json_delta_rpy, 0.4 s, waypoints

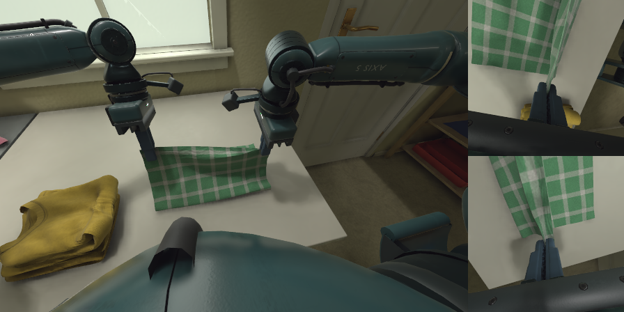R 378 -163 913, 10 0 -100, 99 -6 10, 2. L 408 96 929, -31 0 -95, -95 2 31, 2. Base. Head -14 48. Camera 105 -19 1224, 64 -16 -75, -24 -97 0

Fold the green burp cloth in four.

{"right": {"position": {"x": 28.4, "y": -0.4, "z": -19.9}, "rotation": {"roll": -0.2, "pitch": -2.7, "yaw": -0.4}, "grip": 0.00}, "left": {"position": {"x": 32.5, "y": 0.3, "z": -23.5}, "rotation": {"roll": 0.3, "pitch": 4.9, "yaw": 0.0}, "grip": 0.00}, "base": {"forward": -0.2, "left": 0.2, "turn_left": 0.0}}
